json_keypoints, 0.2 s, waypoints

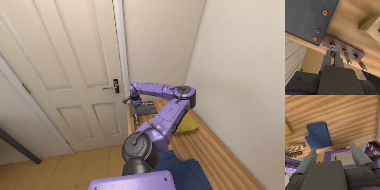R 355 46 496, 0 0 -100, 0 -100 0, 94. L 66 665 111, 0 0 -100, 35 -94 0, 12. Base. Head 84 33. Camera 59 89 635, 9 83 -55, 99 -10 0
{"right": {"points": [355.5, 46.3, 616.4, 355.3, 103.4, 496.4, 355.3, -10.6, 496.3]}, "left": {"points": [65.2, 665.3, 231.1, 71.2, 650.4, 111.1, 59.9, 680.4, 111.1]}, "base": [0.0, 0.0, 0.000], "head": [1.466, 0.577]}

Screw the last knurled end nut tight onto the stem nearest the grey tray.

{"right": {"points": [355.5, 46.5, 616.4, 355.3, 103.5, 496.4, 355.4, -10.5, 496.3]}, "left": {"points": [65.1, 665.4, 230.9, 62.5, 652.4, 110.9, 68.5, 678.4, 110.9]}}
